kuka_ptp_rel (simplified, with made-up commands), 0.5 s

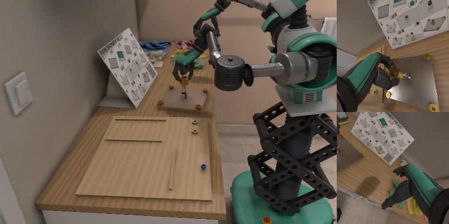R joints 75 99 -35 131 -88 80 -143, 400 -328 239, 0 0 -100, 100 0 0, 96, tips 15 -12 123, 21 106 124, 4 106 125, -13 107 122, -28 104 102. L joints 97 18 -80 104 53 -105 96, 503 -17 125, 0 -1 -100, -95 -32 1, 30, tips 15 -24 124, 24 -69 125, 5 -69 125, -10 -43 56, -22 -42 51. Torso joints 212. Base. Camera 446 1185 625, 10 -87 -49, -100 -10 -3

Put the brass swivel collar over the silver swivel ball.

L: PTP_REL {A1 -0.49, A2 -1.34, A3 -0.54, A4 -1.47, A5 -0.78, A6 0.55, A7 0.15}
L: GRIP(15.2)
